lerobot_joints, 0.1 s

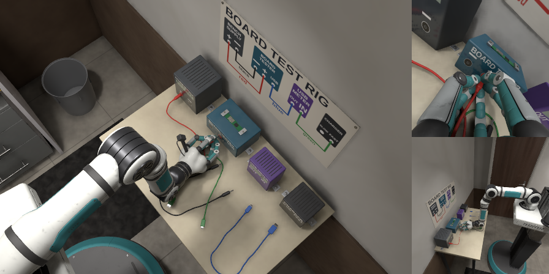R joints -15 82 96 -5 -70 108, 682 180 43, 90 31 -31, 22 -93 -30, 6, tips 0 -13 146, 13 -5 146, 7 8 145, -6 8 145, -10 -3 144. Torso joints 842. Base. Camera 384 -274 1369, 20 33 -92, 85 -53 -1
{"j1.pos": -14.7, "j2.pos": 81.7, "j3.pos": 95.8, "j4.pos": -4.5, "j5.pos": -69.5, "j6.pos": 108.1, "grip.pos": 4, "thumb_x.pos": 0.0, "thumb_y.pos": -12.7, "thumb_z.pos": 145.7, "index_x.pos": 13.4, "index_y.pos": -4.7, "index_z.pos": 146.2, "middle_x.pos": 6.7, "middle_y.pos": 8.1, "middle_z.pos": 145.0, "ring_x.pos": -5.5, "ring_y.pos": 8.0, "ring_z.pos": 145.0, "little_x.pos": -9.6, "little_y.pos": -3.1, "little_z.pos": 144.3, "t1.pos": 842.0, "forward.pos": 0.0, "left.pos": 0.0, "turn_left.pos": 0.0}

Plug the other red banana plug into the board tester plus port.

{"j1.pos": -15.1, "j2.pos": 81.5, "j3.pos": 95.9, "j4.pos": -4.0, "j5.pos": -69.3, "j6.pos": 108.1, "grip.pos": 0, "thumb_x.pos": 0.0, "thumb_y.pos": 1.5, "thumb_z.pos": 136.9, "index_x.pos": -7.7, "index_y.pos": 2.6, "index_z.pos": 131.6, "middle_x.pos": -5.0, "middle_y.pos": -6.8, "middle_z.pos": 132.3, "ring_x.pos": 5.8, "ring_y.pos": -8.3, "ring_z.pos": 131.8, "little_x.pos": 7.4, "little_y.pos": 2.7, "little_z.pos": 132.1, "t1.pos": 841.9, "forward.pos": 0.0, "left.pos": 0.0, "turn_left.pos": 0.0}
